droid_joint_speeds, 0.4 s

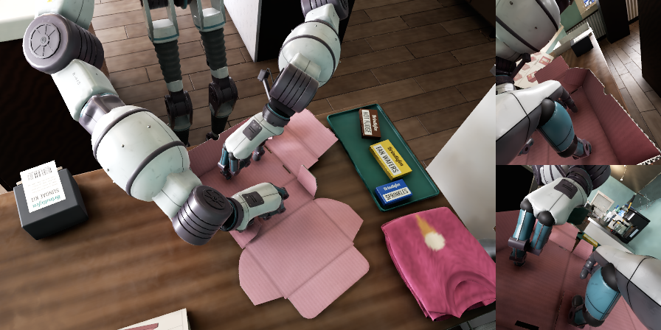R joints 65 25 -59 52 105 -71 -86, 772 -99 15, -1 19 -98, -8 98 19, 25, tips 23 26 133, 25 89 135, 8 55 93. L joints 45 17 -45 91 55 -72 -33, 625 -84 23, 0 0 -100, -23 97 0, 47, tips 22 -12 154, 21 -104 154, 9 -54 93. Torso joints 550. Base. Camera 1097 -327 835, -48 26 -84, 42 91 4

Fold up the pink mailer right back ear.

[0.20, 0.00, -0.08, -0.16, -0.12, -0.26, 0.19, 0.87, 0.000, 0.008, -0.001, 0.001, -0.015, 0.000, 0.000, 0.000, 0.000, 0.00, 0.00, 0.00, 0.00, 0.00, 0.00, 0.00, 0.73, 0.000, 0.000, 0.000, 0.000, 0.000, 0.000, 0.000, 0.000, 0.000, 0.001, 0.000, 0.000, 0.000]
